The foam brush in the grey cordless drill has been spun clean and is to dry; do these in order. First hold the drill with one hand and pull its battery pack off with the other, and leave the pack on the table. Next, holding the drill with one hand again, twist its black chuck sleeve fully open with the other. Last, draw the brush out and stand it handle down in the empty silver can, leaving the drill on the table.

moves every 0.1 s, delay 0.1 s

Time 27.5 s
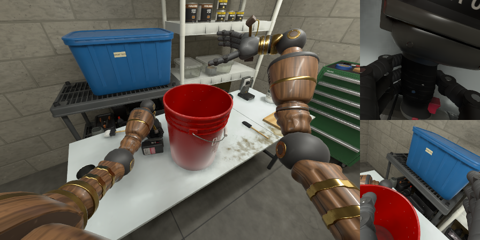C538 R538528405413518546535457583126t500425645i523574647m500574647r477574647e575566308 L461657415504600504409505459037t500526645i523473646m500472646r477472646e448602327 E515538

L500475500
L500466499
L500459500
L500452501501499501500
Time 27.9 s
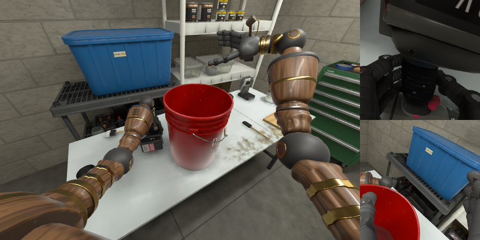C538 R538528405413518546535457583126t500425645i523574647m500574647r477574647e575566308 L461650414505600503409506459037t500527645i523474646m500472646r477472647e447601327 E515538

R500500498 L498451505501496500500
R499501498 L496451510501493499500
R497502498501499501500 L494450515501491498500
R497502498501499502500 L494447518502489498500
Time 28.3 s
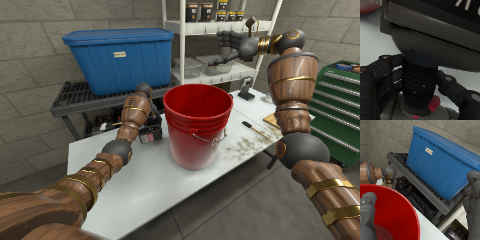C538 R538529405413518546535457583126t500425645i523574647m500574647r477574647e575566308 L460632418507600504411508454037t500527645i523474646m500472646r477472647e447594332 E515538

R497503498501499502500 L494445518503488498500
R497503497 L494443516504487498500
R497504498501499501500 L495442515504487498500t500461479i500523493m500522493
R496504498502499502500 L496442513504486498500
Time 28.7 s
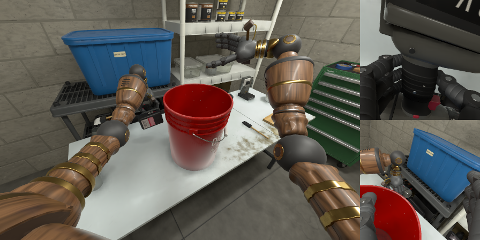C538 R536531405412516545535457583126t500425645i523574647m500574647r477574647e574568308 L457611426511599508422514439037t500527645i523474646m500472646r477472647e446577338 E515538

R496504498502499502500 L498441511505486498500
R497504498501499502500 L500441509505485498500
R496504498501499502500 L504441506505484498500
R496505498502499502500 L508442503505484498500
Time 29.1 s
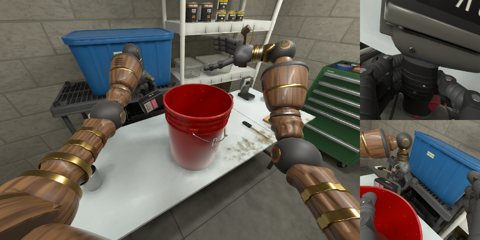C538 R535533406411512544535457583126t500425645i523574647m500574647r477574647e573570307 L456589432514598516438522425037t500527645i523474646m500472646r477472647e446560341 E515538

R496505498502499502500 L513444500505484499500
R496505498502498502500 L519447497506483501500
R496505498501498502500 L526451493505483502500
R496505498501499502500 L532456490504483502500
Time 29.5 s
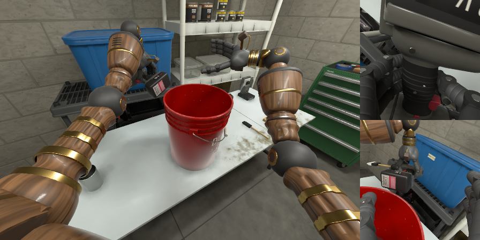C538 R532536406410509542534455583126t500425645i523574647m500574647r477574647e572573307 L461567434512595527460530414037t500527645i523474646m500473646r477472647e450550341 E515538

R496505498502499502500 L538460488504483502500
R496505498502499502500 L542465486504484503500
R496504498501499502500 L544471485503485504500
R496503498501499502500 L542476485502487504500
